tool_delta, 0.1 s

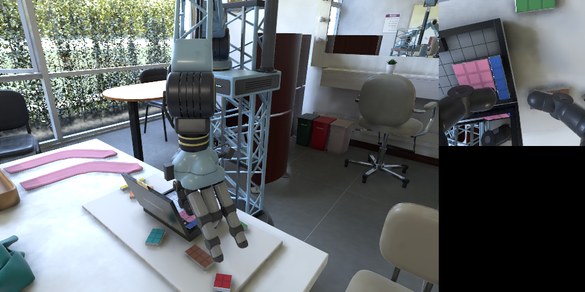R -47 378 492, 1 100 1, 57 0 -82, 34, tips 0 -30 158, 30 120 161, 0 28 160, -30 124 157. Base. Camera 438, 0 38 92, 100 -1 0

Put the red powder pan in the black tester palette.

R491551503500499532498t500501500i500504496m500499499r500501500 B500500500
